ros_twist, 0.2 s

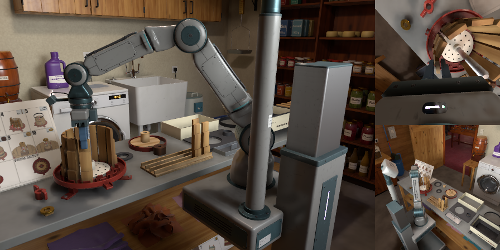R 378 452 930, 0 0 -100, 87 -49 0, 16. Base. Camera -539 772 1265, 74 -61 -28, -63 -78 1

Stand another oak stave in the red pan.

twist: {linear: {x: 0.001, y: -0.007, z: 0.120}, angular: {x: 0.00, y: 0.00, z: 0.00}}
gripper: {position: 0.016}
cmd_vel: {linear: {x: 0.000, y: 0.000}, angular: {z: 0.00}}
